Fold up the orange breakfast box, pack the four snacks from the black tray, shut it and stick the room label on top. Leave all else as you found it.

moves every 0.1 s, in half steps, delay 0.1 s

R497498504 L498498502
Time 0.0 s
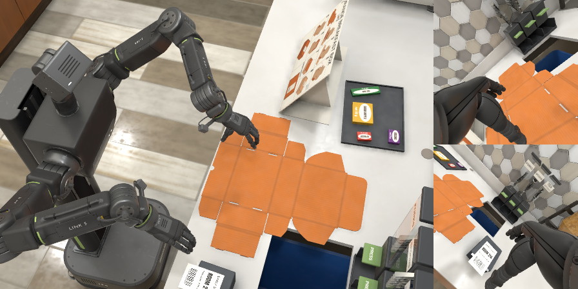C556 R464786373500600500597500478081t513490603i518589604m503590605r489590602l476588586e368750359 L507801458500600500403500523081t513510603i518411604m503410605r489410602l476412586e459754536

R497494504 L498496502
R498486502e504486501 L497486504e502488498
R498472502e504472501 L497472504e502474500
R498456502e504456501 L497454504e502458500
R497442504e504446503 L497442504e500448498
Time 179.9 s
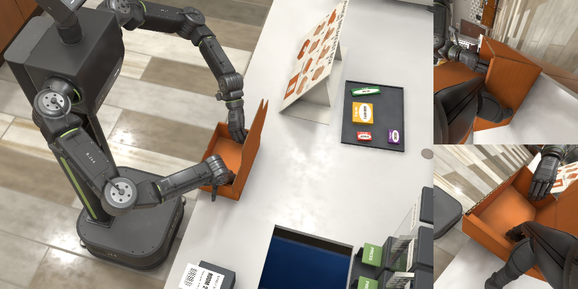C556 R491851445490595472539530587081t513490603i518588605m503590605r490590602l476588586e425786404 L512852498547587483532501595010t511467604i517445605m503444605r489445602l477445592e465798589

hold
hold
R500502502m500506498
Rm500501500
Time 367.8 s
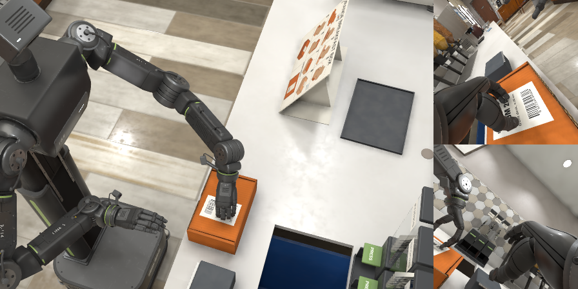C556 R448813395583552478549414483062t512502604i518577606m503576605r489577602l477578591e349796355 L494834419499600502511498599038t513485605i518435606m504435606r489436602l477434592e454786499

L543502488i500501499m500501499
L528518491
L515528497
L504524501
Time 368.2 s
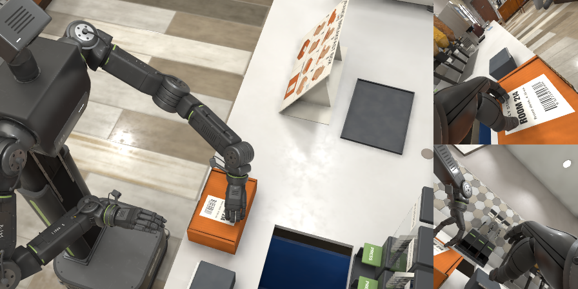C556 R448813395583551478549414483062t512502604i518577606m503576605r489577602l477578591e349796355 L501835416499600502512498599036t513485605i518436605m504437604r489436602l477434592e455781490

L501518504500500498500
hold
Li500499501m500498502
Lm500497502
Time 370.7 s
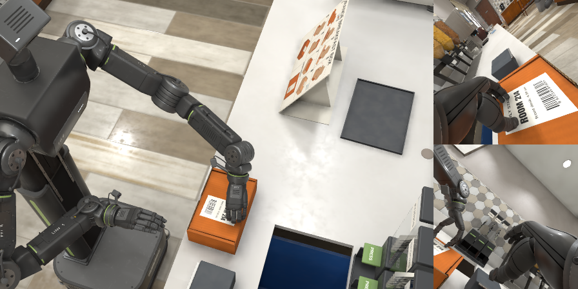C556 R448813395583552478549414483062t512502604i518577606m503576605r489577602l477578591e349796355 L502833416500600497511503599038t512486604i518436605m504434606r489436602l477434592e455782493

L490410553502502500500t501500500m500502500
L486420585
L484434607504500501500e515486613
L486446619504500501500e513474627
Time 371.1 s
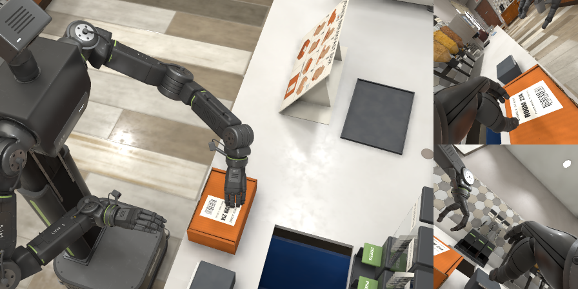C556 R448813395583551478549414483062t512502604i518577606m503576605r489577602l477578591e349795355 L500820427501600498511502599038t513486604i518436605m504436606r489436602l477434592e458781508

L484452625e508464628
L483454625504500503500e501456624
L480454627506500503500e494454619
L481454625e487454612
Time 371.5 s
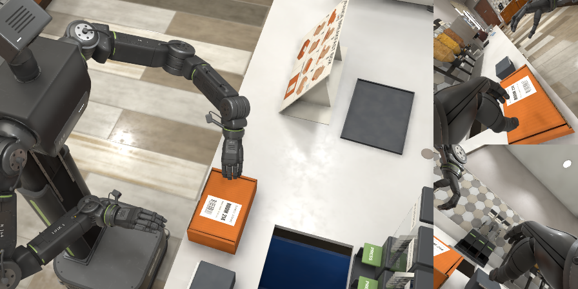C556 R448813395583551478549414483062t512502604i518577606m503576605r489577602l477578591e349795355 L498812447501600500511500599037t513486604i518436605m504436606r489436602l477434592e459774529

L482454619506502501500e483448603
L486468585e487458571
L491482547
L495494517502500502500
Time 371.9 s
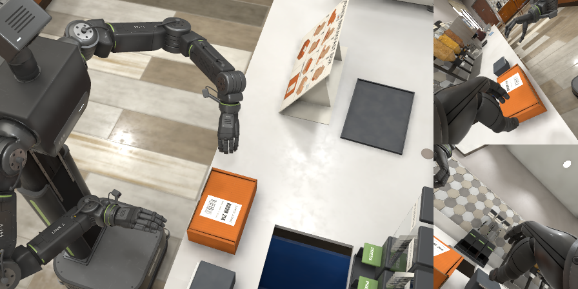C556 R448813396583551478549414483062t512502604i518577606m503576605r489577602l477578591e349796355 L496806463501600502512498599037t513486604i518436605m504436606r489436602l477434592e456767543

hold
hold
hold
hold
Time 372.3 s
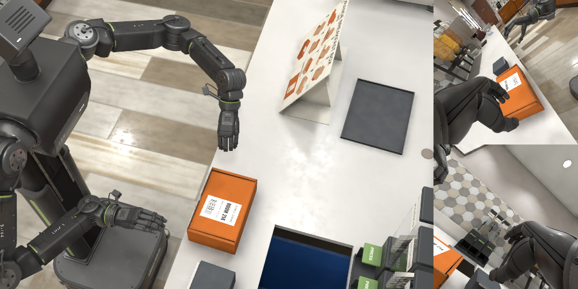C556 R448813395583551478549414483062t512502604i518577606m503576605r489577602l477578591e349796355 L496806463500600503512497599037t513486604i518436605m504436606r489436602l477434592e456767543

hold
hold
hold
hold
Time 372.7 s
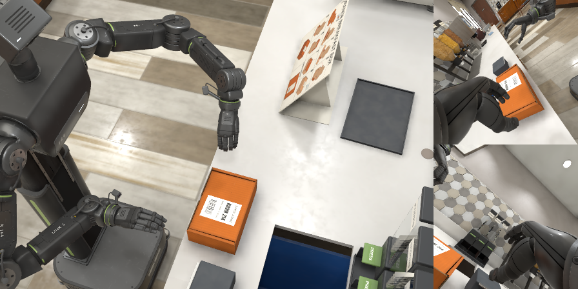C556 R448813396583551478549414483062t512502604i518577606m503576605r489577602l477578591e349796355 L496806463500600503512497599037t513486604i518436605m504436606r489436602l477434592e456767543

hold
hold
hold
hold
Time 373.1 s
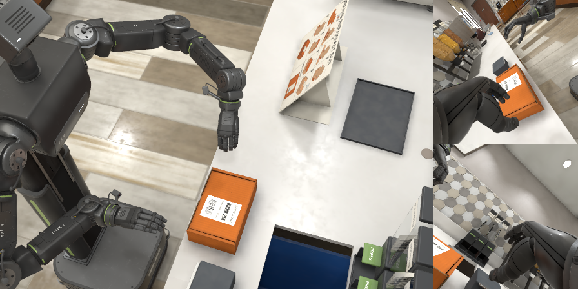C556 R448813395583551478549414483062t512502604i518577606m503576605r489577602l477578591e349796355 L496806463500600503512497599037t513486604i518436605m504436606r489436602l477434592e456767543

done
